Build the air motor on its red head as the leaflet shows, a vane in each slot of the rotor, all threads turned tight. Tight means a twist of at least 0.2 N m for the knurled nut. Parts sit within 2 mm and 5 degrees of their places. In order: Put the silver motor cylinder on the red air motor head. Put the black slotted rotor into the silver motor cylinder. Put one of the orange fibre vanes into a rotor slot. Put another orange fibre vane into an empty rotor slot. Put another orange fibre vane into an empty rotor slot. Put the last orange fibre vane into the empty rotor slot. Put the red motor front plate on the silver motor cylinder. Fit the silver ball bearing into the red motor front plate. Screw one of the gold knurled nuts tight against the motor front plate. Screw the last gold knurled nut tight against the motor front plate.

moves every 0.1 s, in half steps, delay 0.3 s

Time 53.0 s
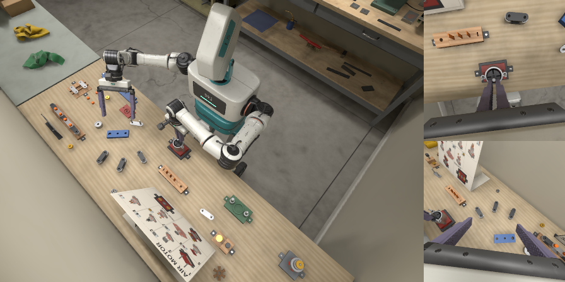C561 R394734413495582443400500509128e395729507 L465763401500600500427500569009e521703350

L460502401
L460504401
L462518405498500500500
L464536413
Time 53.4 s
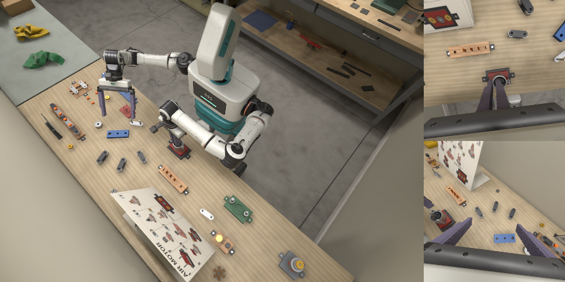C561 R394734413495582443400500509128e395729507 L460754388500600501427499569009e523700349

L471554433
L481562456
L490562478
L496556492
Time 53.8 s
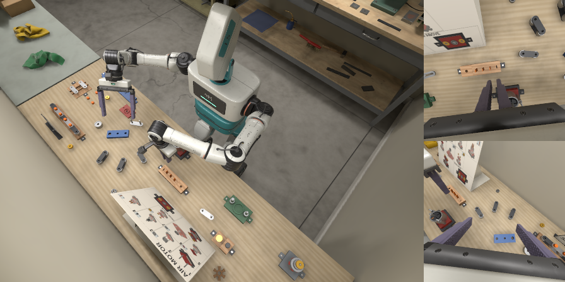C561 R394734413495582443400500509128e395729507 L452758367500600501427500569014e523704348

L498542498
L500528500
L500514500
hold
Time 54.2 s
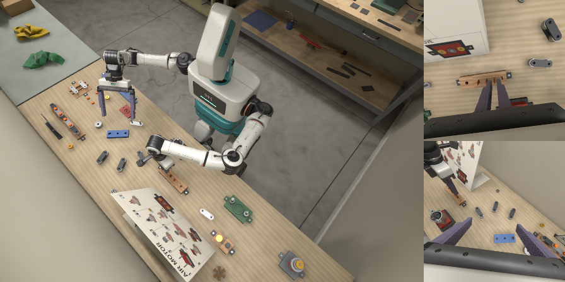C561 R394734413495582443400500509128e395729507 L449771361500600500427500569014e523711347

hold
L500500500500500500486
hold
hold
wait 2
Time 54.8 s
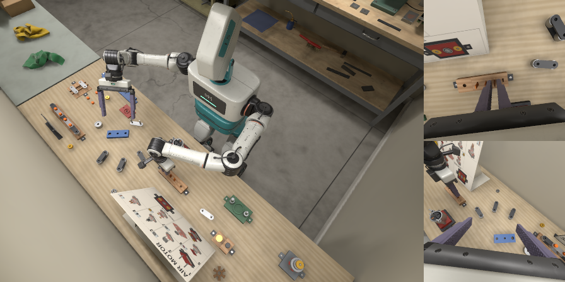C561 R394734413495582443400500509128e395729507 L449775360500600500427500568014e523713346

hold
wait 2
L500480500
L500458502
L500438502
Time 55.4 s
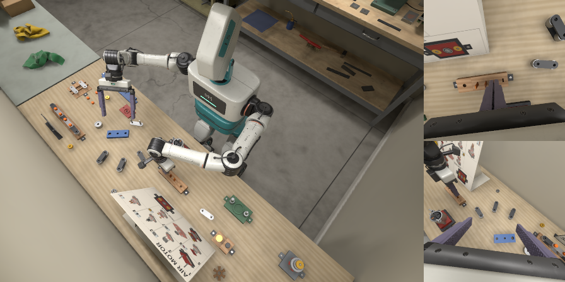C561 R394734413495582443400500509128e395729507 L449775360500600500427500568002e523713346

L504428508
L511430536
L521440568
L526452587
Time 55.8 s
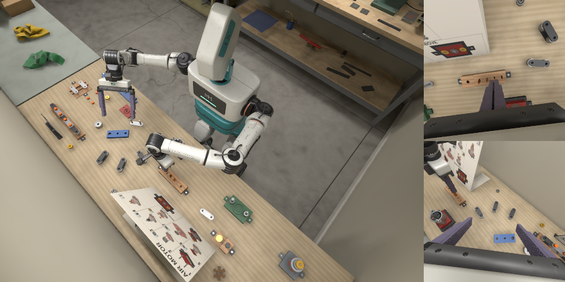C561 R394734413495582443400500509128e395729507 L449765361500600500427500568002e523709347

L528460593
L528462593
L526468589
L521498568
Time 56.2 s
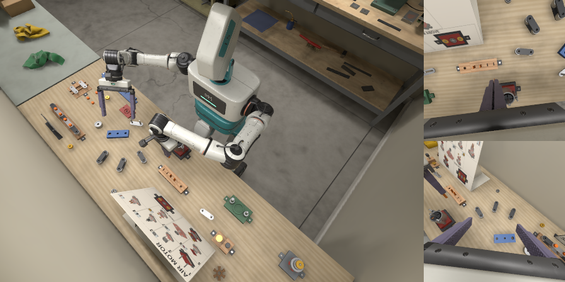C561 R394734413495582443400500509128e395729507 L454752376499600499427500569002e523701349

L513530544
L506546520
L502544506
L500526500
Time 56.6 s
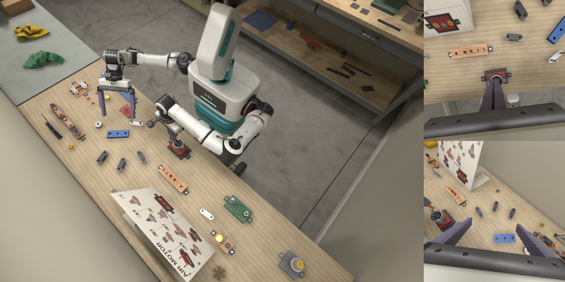C561 R394734413495582443400500509128e395729507 L459749393500600499427500569002e520697352

hold
hold
L498504498500504500500
L498508498500506500500
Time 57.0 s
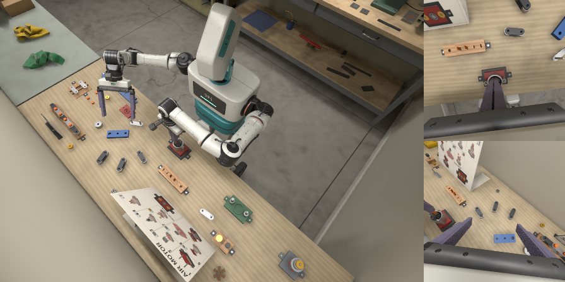C561 R394734413495582443400500509128e395729507 L460756395500600500427500568002e520701351

L498510500
L500510500
L500508500
L500506498
hold
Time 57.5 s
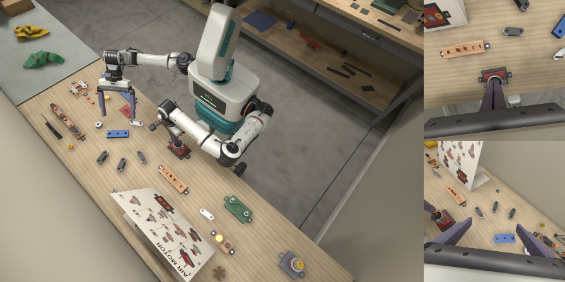C561 R394734413495582443400500509128e395729507 L459758395500600500429500570002e519702351

L500500500
hold
hold
L502512500500498500500
